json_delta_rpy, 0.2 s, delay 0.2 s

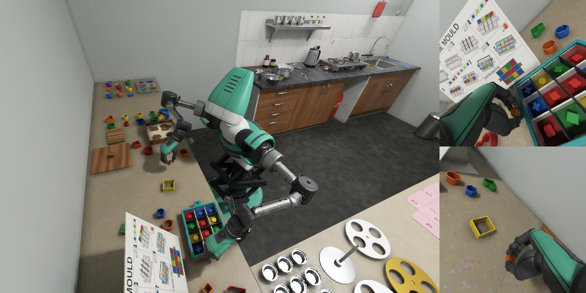R 495 -61 75, -1 0 -100, 100 0 -1, 10, tips 15 34 124, 24 58 125, 6 60 125, -10 43 56, -22 42 51. L 555 464 60, 0 6 -100, -98 20 1, 15, tips 14 -30 124, 24 -59 125, 6 -61 125, -10 -43 56, -22 -42 51. Base. Camera 773 707 854, -48 -60 -64, -81 58 7

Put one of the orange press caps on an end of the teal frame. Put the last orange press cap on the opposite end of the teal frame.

{"right": {"grip": 0.00}, "left": {"grip": 0.23, "thumb": {"thumb_x": 0.0, "thumb_y": 2.2, "thumb_z": -0.2}, "index": {"index_x": 0.1, "index_y": -1.4, "index_z": 0.0}, "middle": {"middle_x": 0.0, "middle_y": -2.0, "middle_z": -0.1}}}
